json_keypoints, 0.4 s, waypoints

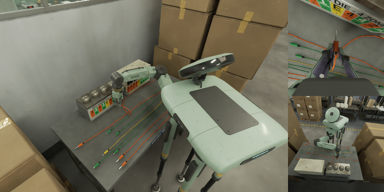R 523 358 115, 6 3 -100, 76 -65 3, 14. Base. Camera -331 499 952, 69 -28 -67, -36 -93 3
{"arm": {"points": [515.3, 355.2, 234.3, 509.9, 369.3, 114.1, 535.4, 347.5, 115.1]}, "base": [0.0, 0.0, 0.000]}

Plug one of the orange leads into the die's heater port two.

{"arm": {"points": [568.6, 303.0, 197.4, 569.1, 314.7, 77.6, 580.0, 297.9, 77.6]}, "base": [-0.1, -0.1, 0.000]}
